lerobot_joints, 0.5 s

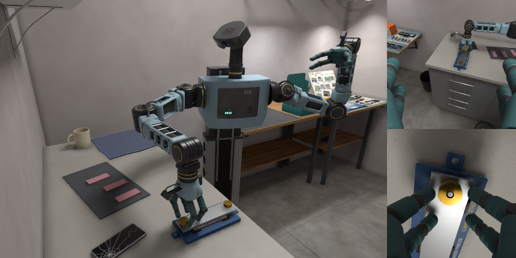R joints 81 47 -84 75 -96 89 -5, 560 -303 921, 0 0 -100, -84 -54 0, 36, tips 18 -26 131, 19 26 131, -19 25 131, -19 -25 131. L joints 22 64 56 121 -50 96 -88, 290 300 1330, 55 -78 -30, -81 -58 4, 112, tips 19 66 131, 19 -66 131, -19 -66 131, -19 66 131. Torso joints 693. Base. Camera 1184 -394 1440, -92 16 -35, 17 98 -1
{"right_j1.pos": 81.4, "right_j2.pos": 47.1, "right_j3.pos": -83.6, "right_j4.pos": 74.6, "right_j5.pos": -95.7, "right_j6.pos": 88.6, "right_j7.pos": -5.4, "right_grip.pos": 32, "right_thumb_x.pos": 18.4, "right_thumb_y.pos": -25.7, "right_thumb_z.pos": 131.4, "right_index_x.pos": 18.6, "right_index_y.pos": 26.1, "right_index_z.pos": 130.6, "right_middle_x.pos": -18.6, "right_middle_y.pos": 25.5, "right_middle_z.pos": 131.3, "right_ring_x.pos": -18.6, "right_ring_y.pos": -25.4, "right_ring_z.pos": 131.1, "left_j1.pos": 22.0, "left_j2.pos": 63.8, "left_j3.pos": 55.8, "left_j4.pos": 121.3, "left_j5.pos": -50.1, "left_j6.pos": 95.8, "left_j7.pos": -88.4, "left_grip.pos": 100, "left_thumb_x.pos": 18.6, "left_thumb_y.pos": 66.1, "left_thumb_z.pos": 131.0, "left_index_x.pos": 18.6, "left_index_y.pos": -66.2, "left_index_z.pos": 131.0, "left_middle_x.pos": -18.6, "left_middle_y.pos": -66.2, "left_middle_z.pos": 131.0, "left_ring_x.pos": -18.6, "left_ring_y.pos": 66.2, "left_ring_z.pos": 131.0, "t1.pos": 692.6, "forward.pos": 0.0, "left.pos": 0.0, "turn_left.pos": 0.0}

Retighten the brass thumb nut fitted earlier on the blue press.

{"right_j1.pos": 81.4, "right_j2.pos": 46.7, "right_j3.pos": -83.4, "right_j4.pos": 74.2, "right_j5.pos": -95.7, "right_j6.pos": 88.7, "right_j7.pos": -0.8, "right_grip.pos": 7, "right_thumb_x.pos": 18.4, "right_thumb_y.pos": -11.4, "right_thumb_z.pos": 129.4, "right_index_x.pos": 18.6, "right_index_y.pos": 11.9, "right_index_z.pos": 128.6, "right_middle_x.pos": -18.6, "right_middle_y.pos": 10.0, "right_middle_z.pos": 128.5, "right_ring_x.pos": -18.6, "right_ring_y.pos": -9.9, "right_ring_z.pos": 128.3, "left_j1.pos": 22.1, "left_j2.pos": 63.8, "left_j3.pos": 55.8, "left_j4.pos": 121.4, "left_j5.pos": -50.1, "left_j6.pos": 95.8, "left_j7.pos": -88.4, "left_grip.pos": 100, "left_thumb_x.pos": 18.6, "left_thumb_y.pos": 66.1, "left_thumb_z.pos": 131.0, "left_index_x.pos": 18.6, "left_index_y.pos": -66.2, "left_index_z.pos": 131.0, "left_middle_x.pos": -18.6, "left_middle_y.pos": -66.2, "left_middle_z.pos": 131.0, "left_ring_x.pos": -18.6, "left_ring_y.pos": 66.2, "left_ring_z.pos": 131.0, "t1.pos": 692.6, "forward.pos": -0.1, "left.pos": 0.0, "turn_left.pos": 0.0}
